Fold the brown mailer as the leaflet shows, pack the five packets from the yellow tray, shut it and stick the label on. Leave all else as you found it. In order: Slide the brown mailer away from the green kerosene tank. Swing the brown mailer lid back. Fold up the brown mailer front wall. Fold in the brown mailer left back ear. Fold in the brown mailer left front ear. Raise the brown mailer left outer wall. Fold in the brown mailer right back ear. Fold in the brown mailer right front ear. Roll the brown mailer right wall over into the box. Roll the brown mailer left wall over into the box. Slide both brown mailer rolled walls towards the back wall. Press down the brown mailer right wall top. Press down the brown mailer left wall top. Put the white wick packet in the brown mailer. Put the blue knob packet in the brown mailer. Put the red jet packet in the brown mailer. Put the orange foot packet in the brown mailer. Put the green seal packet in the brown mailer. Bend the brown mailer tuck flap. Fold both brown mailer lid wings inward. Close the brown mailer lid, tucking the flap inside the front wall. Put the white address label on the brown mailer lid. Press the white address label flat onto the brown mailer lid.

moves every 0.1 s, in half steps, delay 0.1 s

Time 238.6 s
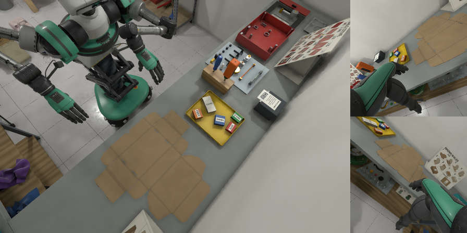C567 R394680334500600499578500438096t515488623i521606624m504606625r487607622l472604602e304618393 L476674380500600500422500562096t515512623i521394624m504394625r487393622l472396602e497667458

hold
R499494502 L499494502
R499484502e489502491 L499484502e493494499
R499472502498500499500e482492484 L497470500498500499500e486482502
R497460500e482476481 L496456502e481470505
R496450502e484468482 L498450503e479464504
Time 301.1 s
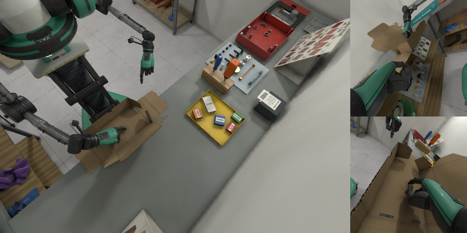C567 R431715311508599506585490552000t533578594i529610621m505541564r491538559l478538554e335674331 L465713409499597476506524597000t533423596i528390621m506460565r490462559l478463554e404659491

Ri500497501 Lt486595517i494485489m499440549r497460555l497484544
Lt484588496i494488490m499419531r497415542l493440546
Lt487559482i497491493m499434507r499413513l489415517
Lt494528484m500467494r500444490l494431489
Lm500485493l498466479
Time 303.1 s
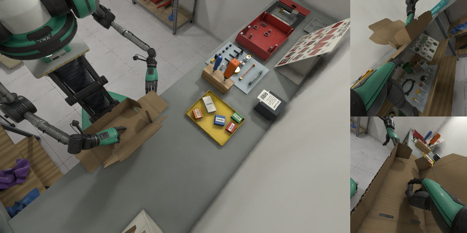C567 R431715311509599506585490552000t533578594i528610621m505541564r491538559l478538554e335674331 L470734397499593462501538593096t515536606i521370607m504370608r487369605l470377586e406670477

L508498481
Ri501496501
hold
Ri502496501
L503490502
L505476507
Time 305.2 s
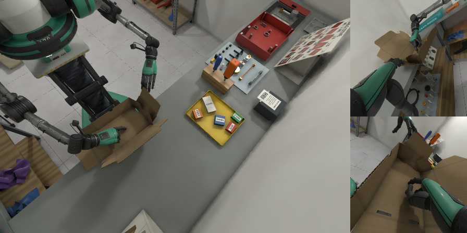C567 R431715311508599506585490551000t533578594i529610621m505541564r491538559l478538554e335674331 L470702387496594466512534593096t515536606i521372609m503369608r487369605l470377586e418665482

L496472466503528500500i500497498
Ri500496501 L494474465504528498500i500497498
L493476464504528498500
L493480461504526498500i501497498
L491486457507524498500
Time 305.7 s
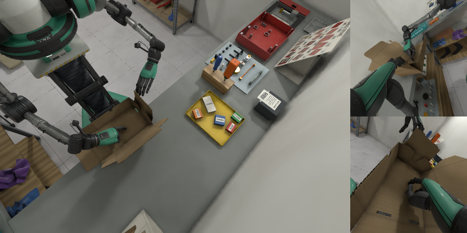C567 R431715311508599506585490551000t533578594i529609621m505541564r491538559l478538554e335674331 L468695377488595472537531588096t515536606i520370607m504370608r487369605l470377586e436664475

Ri500496502 L489490456507522498500
L489492459507522495500
L490494467505516497500i500499499
Li500500499
L498500496
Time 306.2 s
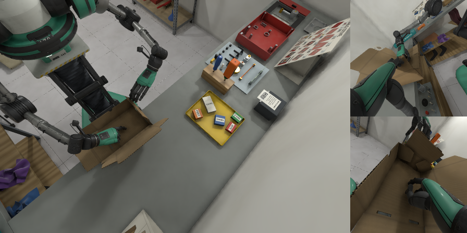C567 R431715311509599506585490552000t533578594i529610622m505541564r491538559l478538554e335674331 L465693368486597480553525581096t515536606i522369607m504370608r487369605l470377586e446663465

hold
hold
hold
Li499499500
L500500497
hold
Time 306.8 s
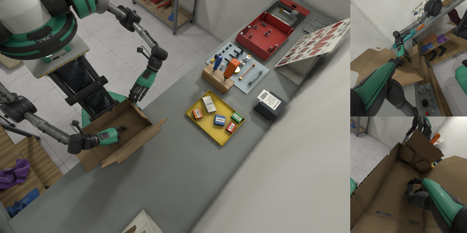C567 R431715311509599506585490552000t533578594i529609622m505541564r491538559l478538554e335674331 L465693368486597479553525581096t515536606i521370606m504370608r487369605l470377586e445663465

Ri500497501 L500500497
L500500497
Li499500500
Li500499500
Li500500501
Li501500500e486516486
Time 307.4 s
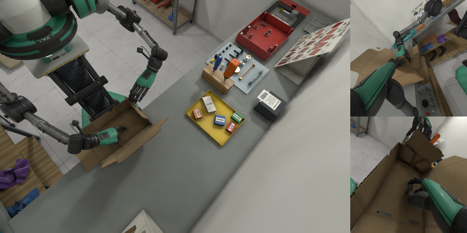C567 R431715311509599506585490552000t533578594i529610621m505541564r491538559l478538554e335674331 L465693367486597479553525581096t515536606i521370607m504370608r487369605l470377586e446664465

Le471532472
L501500498e465538464
Le464536461
Le471526469
hold
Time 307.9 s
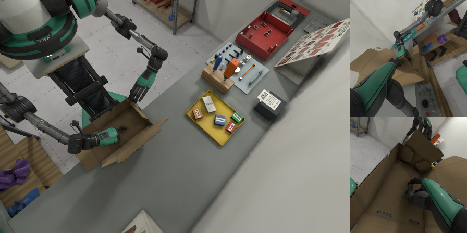C567 R431715311509599506585490552000t533578594i529610621m505541564r491538559l478538554e335674331 L465693367486597479553526581096t515536606i521371607m504370609r487369605l470377585e439671458

hold
Li499499500
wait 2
L513506523497492500500i500500499
L526512548493482502500
L528520561489470504500
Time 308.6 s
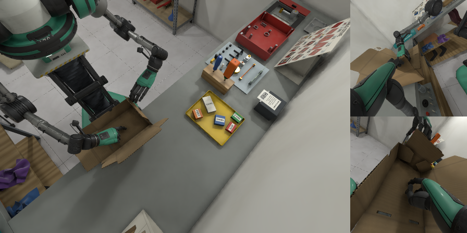C567 R431715311509599506585490552000t533578594i529610621m505541564r491538559l478538554e335674331 L466693369486597478551526582096t515536606i521370607m504370609r487369605l470377585e436672458

Ri499497501 L523524564492464504500
L513520574504466498500
L504512582518474494500e445488553
L495494587533488490500e474476556
L485480583543498488500
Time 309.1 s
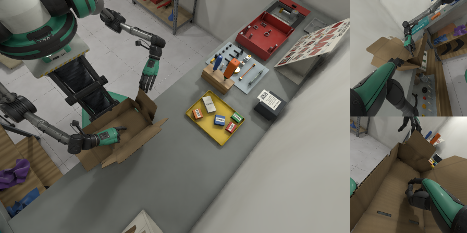C567 R431715311508599506585490552000t533578594i528610621m505541564r491538559l478538554e335674331 L471698388493597475527526593096t515536606i521370607m504370609r487369605l470377585e421672472

Ri500497501 L468468534543506488500
L452460477539510490500
L446458437530510491500
R498500499499502502500i501497501 L446462419522506495500
R494476501499506502500 L446470414515494497500e562512434
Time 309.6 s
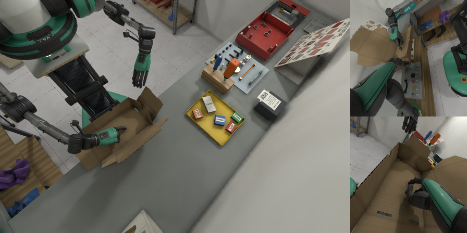C567 R431715311508599506585490552000t533578594i528610621m505541564r491538559l478538554e335674331 L461689390504599510532489594096t515536606i521370606m504370609r487369604l470377585e435665474

R485452496499510502500 L447480415510480497500e538522426
R457448476500512497500i500501500 L449490419504462498500e509528433
R431462455501514496500 L454500426498448499500e486532440
R415474443502512494500i500502499 L455506428496442499500
R412482441505512494500 L456508430494440501500
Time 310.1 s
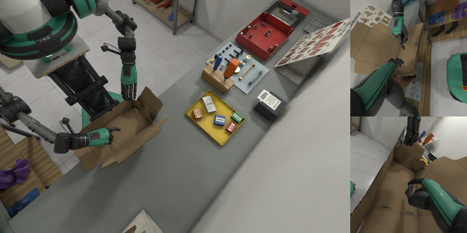C567 R423706306511599504589489544000t533578594i529609622m505541564r491538559l478538554e327675331 L449686371502598518508482598096t515536606i521370606m504370609r487369604l470377585e438670459

R413482439505512494500 L458508431494440501500
R414482437503510492500 L458508431497440500500
R417482434503510492500e453492498 L458508431497442500500
R422480431503510492500e464490497 L460508435497446500500
R440472422505510491500e481486482 L473506460498466499500
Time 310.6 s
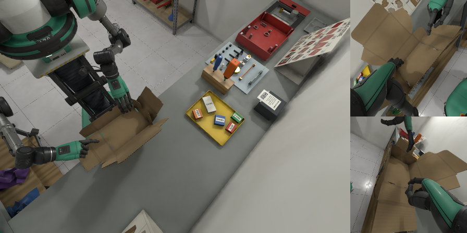C567 R400701290518598506592481534000t533578594i529609621m505541564r491538559l478538554e310673330 L438688353493599514455485588096t515536606i521370606m504370609r487369604l470377585e429678441

R460466409503512490500e500482467 L488502486
R479462404504512488500
R490462410504510488500
R496476443 L503500500500500500500
R497492478500502497500
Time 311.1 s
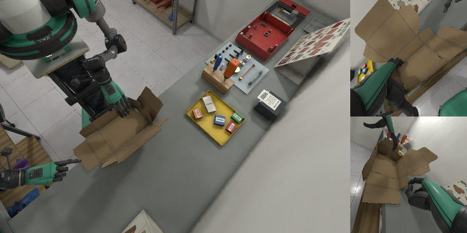C567 R390691265530595508592469523000t533578594i529609621m505541564r491538559l478538554e311668321 L434689348492599512443486581096t515536606i521370606m504370609r487369604l470377585e426679435

hold
R500498503
hold
hold
L502500501
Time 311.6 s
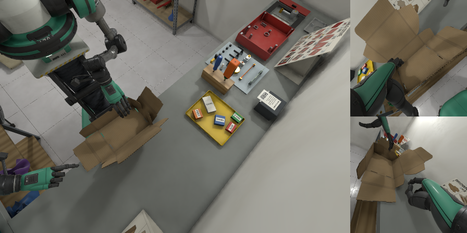C567 R390691264530595508592469523000t533578594i529609621m505541564r491538559l478538554e311668321 L434689348492599512442486580096t515536606i521370606m504370609r487369604l470377585e426679435

L500500503
hold
hold
hold
L500522500
L501546498
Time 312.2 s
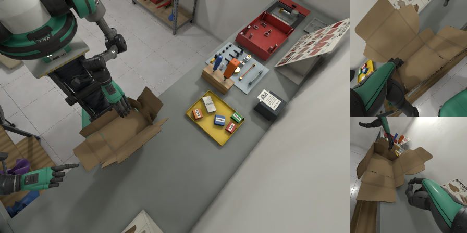C567 R390691264530595508592469523000t533578594i529609621m505541564r491538559l478538554e311668321 L434689348492599512442486581096t515536606i521370606m504370609r487369604l470377585e426679435

L501558498
L501556498
L503556500
L503554500
L501550498499502502500
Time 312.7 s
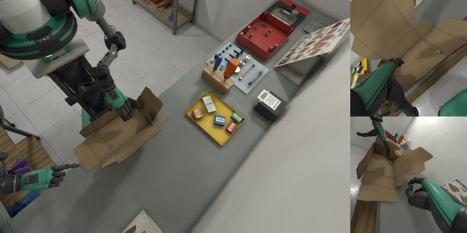C567 R390691264530595508592469523000t533578594i529609621m505541564r491538559l478538554e311668321 L435704348492599512443485581096t515536606i521370606m504370609r487369604l470377585e423680442

L502542497
L504534498498502499500
L504526498498504499500
L504524501500504500500
L504522501500504500500
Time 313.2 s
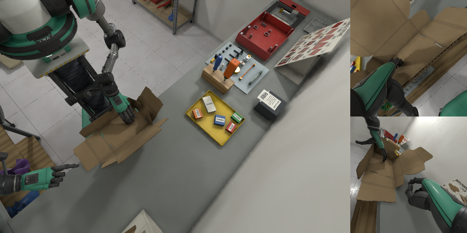C567 R390691264530595508592469523000t533578594i529609621m505541564r491538559l478538554e311668321 L435713347492599512444486582096t515536606i521370606m504370608r487369604l470377585e423680444

hold
L502518501m500499501
Lm500499502
Lm500498502
R505508497
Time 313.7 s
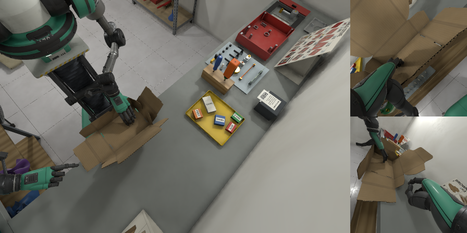C567 R390691265530595507592469523000t533578594i529609621m505541564r491538559l478538554e311668321 L436715347495600509446490583096t515536606i521370606m504371607r487369604l470377585e423679447

R527536491501496496500
R554568487502494491500 Lm500497502
R566586484504494488500
R568586485503494490500
R565570498502494491500 Lm500501503
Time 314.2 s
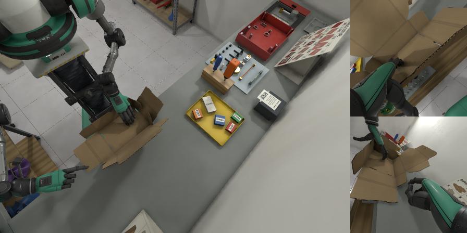C567 R399703263535593510590463525000t533578594i529609621m505541564r491538559l478538554e320668319 L436715347495600508446490583096t515536606i521370606m504367607r487369604l470376585e423679447

R560552514 Lm500502503
R548530530500500497500
R532514540 Lm500503504
R505498542 Lm500504504
R485488542 Lm500505504
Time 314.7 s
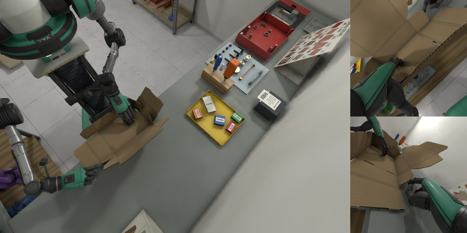C567 R412714268539591513587459527000t533578594i529609621m505541564r491538559l478538554e330668320 L436715347495600508446491583096t515536606i521370606m504366607r487369604l470376585e423679447

R479484542500502500500
R484486546500504500500 Lm500506504
R493488551502506501500
R502488552500510503500i500501500 Lm501507505
R510488551499512504500
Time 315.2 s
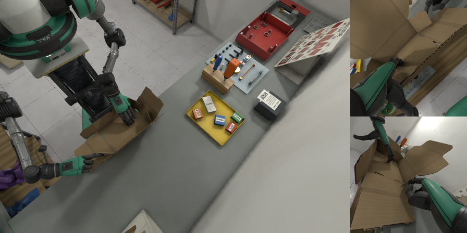C567 R409711280539591511588459525000t533578594i528609621m505541564r491538559l478538554e320675331 L436715347495600508446491583096t515536606i521370606m504367607r487369604l470376585e423679446

R517490549499512507500i501501500 Lm501507505
R527492547499514507500 Lm500508505
R535496543498516509500i502502500
R540500534500516510500 Lm500509506
R540502524501516508500
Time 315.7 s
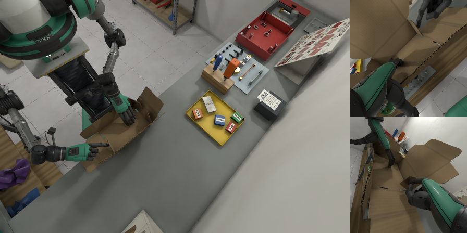C567 R414708293534594505593465513000t533578594i529609622m505541564r491538559l478538554e316678341 L436715347495600508446490583096t515536606i521370606m504368607r487369604l470376585e423679446

R527502511499510504500 Lm501509506
R512500504499504502500i500499500 Lm501510506
hold
Lm500510506
Ri500503499 Lm500511506
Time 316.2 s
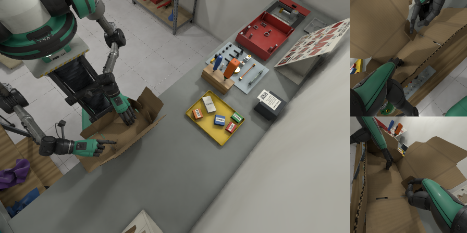C567 R419708296531595502595469506000t533578594i529609622m505541564r491538559l478538554e319679343 L436715346495600508446490583096t515536606i521370606m504368607r487369604l470376585e423679446

Ri500503498
Ri500503498
Lm500511507
Ri500501499 Lm500512507
hold
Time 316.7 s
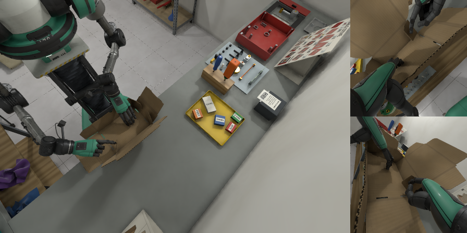C567 R419709296531595502595469506000t533578594i529611620m505541564r491538559l478538554e319679343 L436715346495600508446490583096t515536606i521370606m504368607r487369604l470376585e423679446

hold
R497500495500498500500i500501500
R475502480501488496500
R449500465501480488500e479492475 Lm500513507
R424500460502482491500i500499501e464490484 Lm500513507
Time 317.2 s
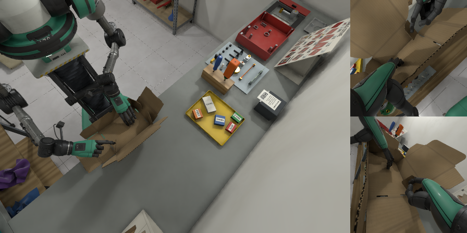C567 R417709294532595503594468509000t533578594i529612620m505541564r491538559l478538554e317679342 L436715346495600508446491584096t515536606i521370606m504368607r487369604l470376585e423679446

R408502468501490496500i500498501
R400504482500498500500 L498514506
R394506498499502504500
R395510519 Lm501513507
R407512534500502503500
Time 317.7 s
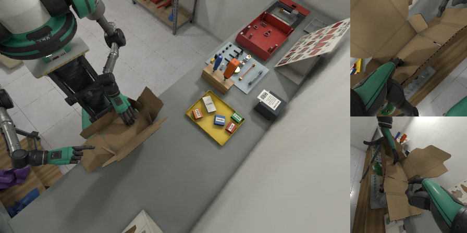C567 R393709288535594506592465516000t533578594i529610621m505541564r491538559l478538554e303676343 L436715346495600508446491583096t515536606i521370606m504369608r487369604l470376584e423679446

R443508527
R481504511
hold
Lm500514507
hold
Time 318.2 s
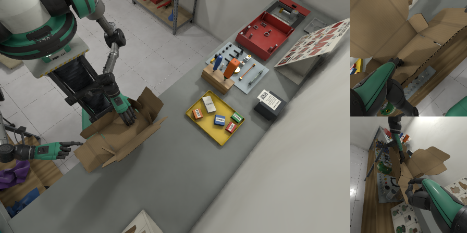C567 R380711293534594505593465516000t533578594i529610621m505541564r491538559l478538554e294675351 L436715346495600508446491583096t515536606i521370606m504369608r487369604l470376584e423679446

hold
R469500529
R448500559
R474504569e472492564
R518506555e501504541
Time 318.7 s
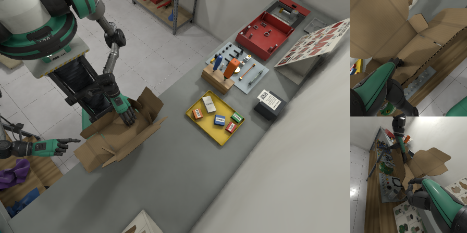C567 R374711299534594506593466516000t533578594i529610621m505541564r491538559l478538554e289673357 L437715346495600508446491583096t515536606i521370606m504370608r487369604l470376584e423679446

R545506528502498501500
R548502500502496501500 Lm500514507
R547498479500494500500
R545496472500492500500
R549494477500490500500
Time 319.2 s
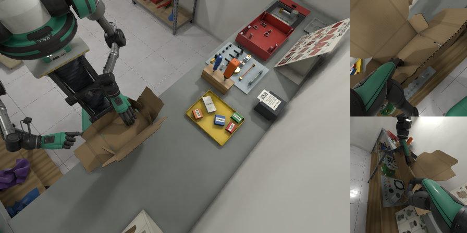C567 R384712304534594507592466519000t533578594i529609621m505541564r491538559l478538554e295676355 L436715346495600508446491584096t515536606i521370606m504370608r487369604l470376584e423679446

R554494484500490500500i499501500
R557494492498486503500
R556494501498482506500
R554492512497480508500
R550494524495480509500
